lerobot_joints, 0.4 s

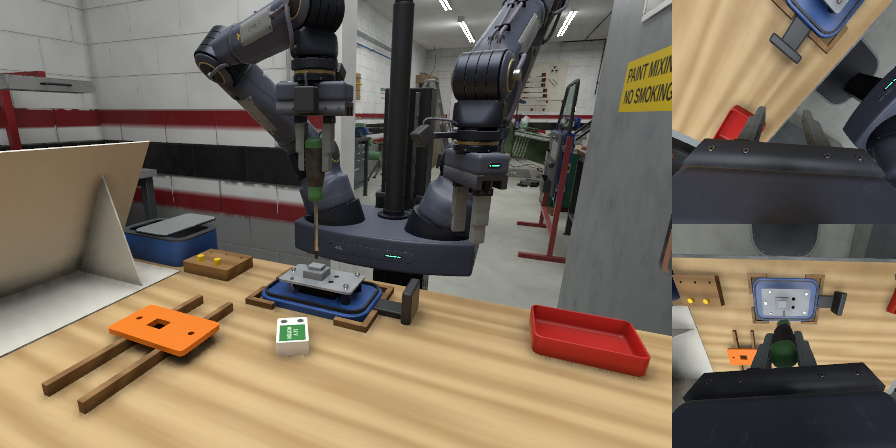R joints 1 46 64 81 -50 96 -122, 440 -5 1123, 1 0 -100, -11 99 0, 29. L joints -29 11 -27 113 -18 59 -46, 380 230 1027, 0 0 -100, -85 -53 0, 52. Torso joints 539. Base. Camera 982 274 1198, -88 -39 -28, -41 91 1
{"right_j1.pos": 0.8, "right_j2.pos": 45.5, "right_j3.pos": 63.8, "right_j4.pos": 80.9, "right_j5.pos": -50.1, "right_j6.pos": 96.0, "right_j7.pos": -121.8, "right_grip.pos": 26, "left_j1.pos": -29.2, "left_j2.pos": 11.2, "left_j3.pos": -26.9, "left_j4.pos": 113.5, "left_j5.pos": -17.8, "left_j6.pos": 58.8, "left_j7.pos": -45.8, "left_grip.pos": 47, "t1.pos": 539.3, "forward.pos": 0.0, "left.pos": 0.0, "turn_left.pos": 0.0}

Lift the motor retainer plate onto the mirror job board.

{"right_j1.pos": 20.3, "right_j2.pos": 33.3, "right_j3.pos": 69.8, "right_j4.pos": 92.2, "right_j5.pos": -44.0, "right_j6.pos": 93.5, "right_j7.pos": -121.6, "right_grip.pos": 0, "left_j1.pos": -36.3, "left_j2.pos": 21.5, "left_j3.pos": -20.6, "left_j4.pos": 109.4, "left_j5.pos": -13.8, "left_j6.pos": 56.8, "left_j7.pos": -46.3, "left_grip.pos": 47, "t1.pos": 540.3, "forward.pos": -0.1, "left.pos": 0.0, "turn_left.pos": 0.0}
